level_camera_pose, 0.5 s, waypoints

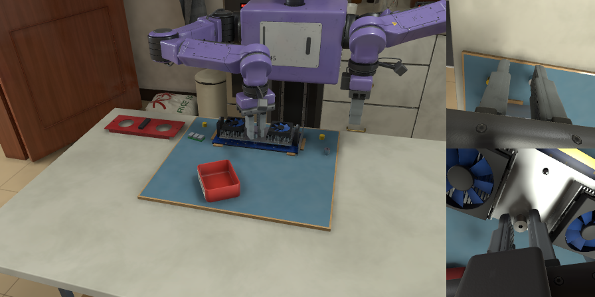R 64 560 940, 0 100 0, 95 0 31, 21. L 321 495 892, 0 100 0, -29 0 -96, 27. Base. Camera 610, -3 54 84, 100 5 0
R516640485500600500595500531021 L580624473500600500471500404027 B500500500

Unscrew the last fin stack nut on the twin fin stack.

R516640485500600500551500414021
